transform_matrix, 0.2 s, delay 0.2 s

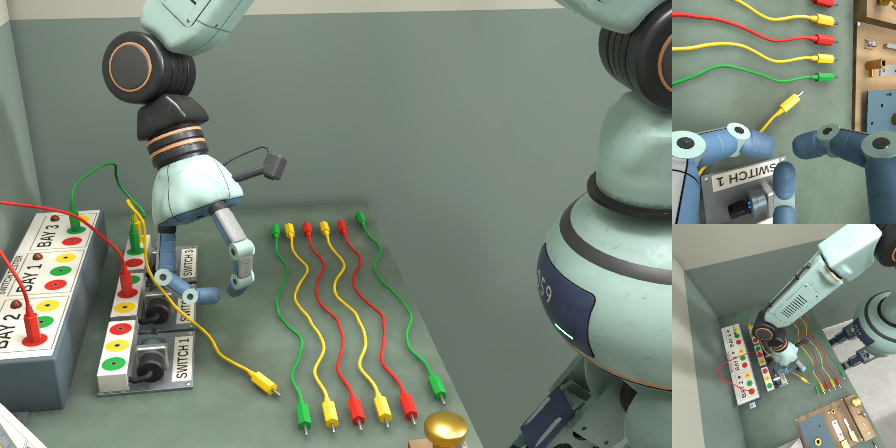R 457 61 83, -27 45 -85, 52 81 26, 17, tips 0 -17 133, 14 8 133, -14 9 132. Base. Camera 455 749 483, -14 -90 -42, -99 15 0
matrix: -0.810 0.520 -0.271 0.457 0.373 0.813 0.446 0.061 0.453 0.260 -0.853 0.083; gripper: 0.017; thumb: 0.000 -0.017 0.133; index: 0.014 0.008 0.133; middle: -0.014 0.009 0.132
base: 0.000 0.000 0.000

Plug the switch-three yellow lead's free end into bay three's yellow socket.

matrix: -0.809 0.519 -0.276 0.455 0.367 0.813 0.453 0.066 0.459 0.265 -0.848 0.076; gripper: 0.018; middle: -0.015 0.009 0.133
